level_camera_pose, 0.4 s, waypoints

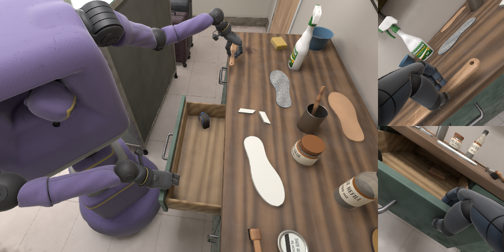R -105 739 299, 3 98 20, 99 0 -13, 22, tips 17 25 105, 26 62 108, 7 63 108. L 207 604 909, 2 100 3, -99 2 17, 13, tips 17 -26 105, 26 -54 106, 7 -54 106. Camera 834, -2 80 60, 100 3 0
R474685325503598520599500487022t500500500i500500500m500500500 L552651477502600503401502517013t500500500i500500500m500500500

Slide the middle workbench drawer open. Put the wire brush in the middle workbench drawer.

R454685328501598520599501487007t503526489i500474489m500483495 L535649445503600506402502518000t503472487i500519490m500510496
